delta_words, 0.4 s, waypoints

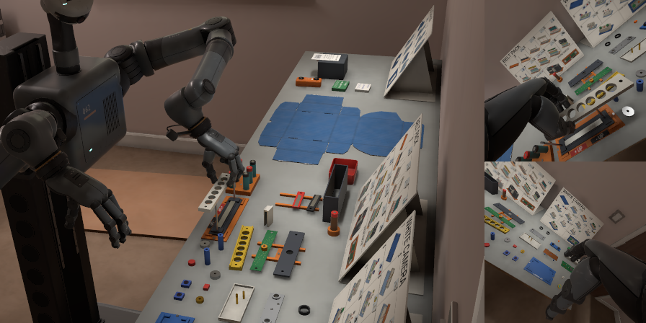R -302 680 1016, 0 100 0, 95 0 -31, 96, tips 17 -13 122, 29 106 123, 6 107 125, -18 107 121. L -73 814 1427, 1 100 0, -96 1 28, 26, tips 16 -24 123, 25 -66 124, 6 -67 124, -13 -42 57. Base. Camera 1789, -1 47 88, 100 3 0

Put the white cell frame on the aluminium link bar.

R right 0 L left 1 down 6 tipaway 0 close 15t503473491i499512496m500513495r500501500 B500500500
